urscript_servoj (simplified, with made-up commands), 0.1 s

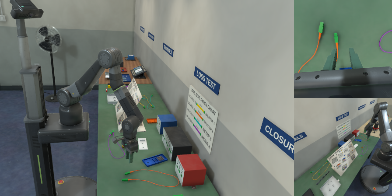R joints 40 53 89 0 38 120, 397 -370 84, 0 0 -100, -34 94 0, 30. Torso joints 544. Base. Camera 222 -1448 923, 21 90 -39, 98 -21 6
servoj([0.7019, 0.9331, 1.5536, 0.0049, 0.6557, 2.0918])
rq_move(186)
set_torso([0.544])
set_base([0.000, 0.000, 0.0000])

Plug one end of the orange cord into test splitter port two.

servoj([0.7028, 0.9399, 1.5487, 0.0047, 0.6547, 2.0909])
